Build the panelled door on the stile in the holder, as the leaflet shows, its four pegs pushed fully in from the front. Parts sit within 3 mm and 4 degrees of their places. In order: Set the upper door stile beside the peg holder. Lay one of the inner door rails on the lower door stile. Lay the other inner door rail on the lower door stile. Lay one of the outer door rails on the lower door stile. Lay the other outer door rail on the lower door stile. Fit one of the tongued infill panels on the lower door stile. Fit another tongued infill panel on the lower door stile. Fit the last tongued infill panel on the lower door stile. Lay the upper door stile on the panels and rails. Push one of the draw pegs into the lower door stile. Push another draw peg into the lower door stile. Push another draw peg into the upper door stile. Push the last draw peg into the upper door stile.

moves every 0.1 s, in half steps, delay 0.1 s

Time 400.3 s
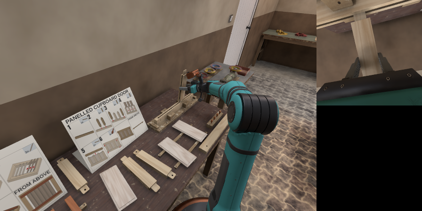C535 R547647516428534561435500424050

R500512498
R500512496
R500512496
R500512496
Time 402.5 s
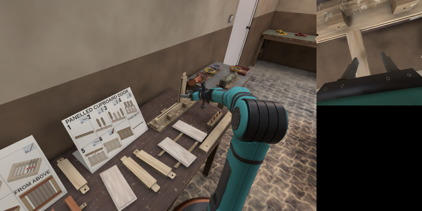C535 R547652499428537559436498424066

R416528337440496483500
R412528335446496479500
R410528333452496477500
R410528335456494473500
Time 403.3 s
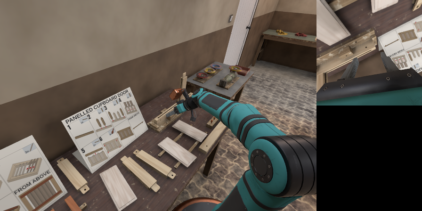C535 R519662448440576526435473429066

R410524335480492468500
R412522341486490468500
R416522347490488468500
R422520357494490468500
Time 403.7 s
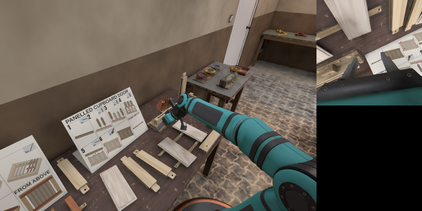C535 R506666424453587517433478429066

R428520367498490468500
R431518377502494470500
R435520387508496472500
R437520393512500474500
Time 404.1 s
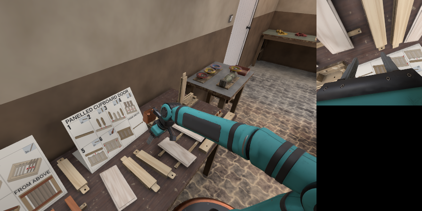C535 R496669406466593514434487426066

R435526393510500480500
R429530387508502488500
R429542393
R435552405
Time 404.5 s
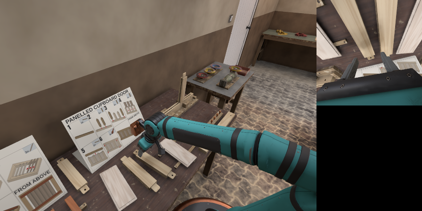C535 R485674388478596520432500426066

R451554431
R468548460
R482534482
hold
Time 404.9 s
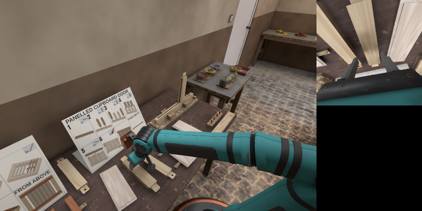C535 R478681378479596521432501427066

R498508498
hold
hold
R500498498
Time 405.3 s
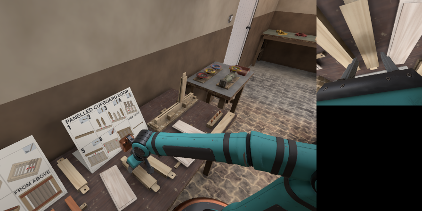C535 R477683378478596520432500426066

hold
R500504500
R500514502500498500500
R498528504
R496540504
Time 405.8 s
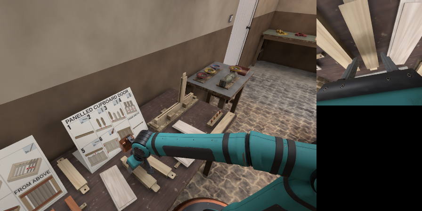C535 R476685378478596520433500426066

R496544504
R496538502
R498526502
hold
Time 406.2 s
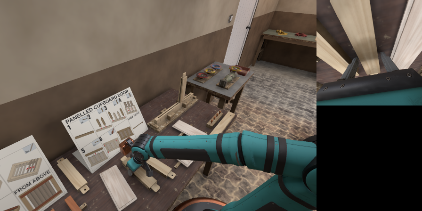C535 R475691379478596520433500426066

hold
hold
R502500498500500500472
hold
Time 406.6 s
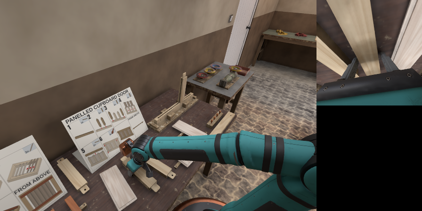C535 R475692379478596520433500426066

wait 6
R502500500
R502502500
hold
hold
R502486500
R502470502
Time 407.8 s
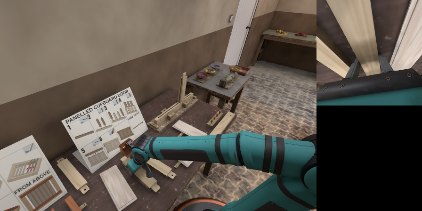C535 R476692379478596520433500426050

R508448512
R516430526
R531420556496500502500
R543422581492502506500
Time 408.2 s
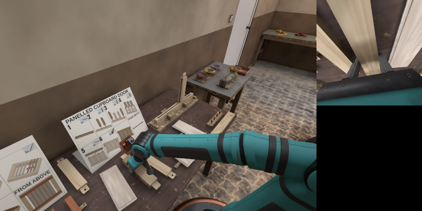C535 R476687380478596520433500426050

R547432589486500514500
R543444585478498524500
R539450576474496532500
R537452580478496540500
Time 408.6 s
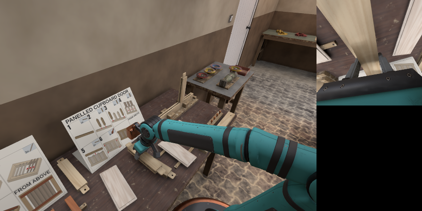C535 R482676392473595513433491426050

R537450586483498546500
R541448592489498550500
R545446603495500554500
R549442615503502558500
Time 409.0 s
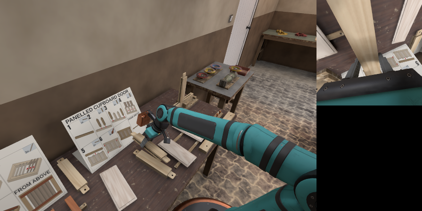C535 R489669406450586501440466427050

R554436629511506562500
R562430643523508566500
R568424655535512568500
R572420661547514571500
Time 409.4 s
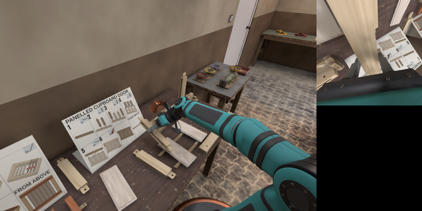C535 R496659425425566507452453426050

R576418665557518569500
R578418665565522565500
R580418665573528559500
R582420659577536553500
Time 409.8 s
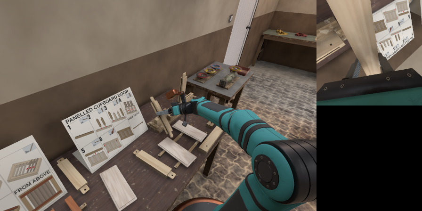C535 R506649447410536524461458418050

R580424649579542547500
R574430635580548541500
R565442615574550533500
R553454595562546523500
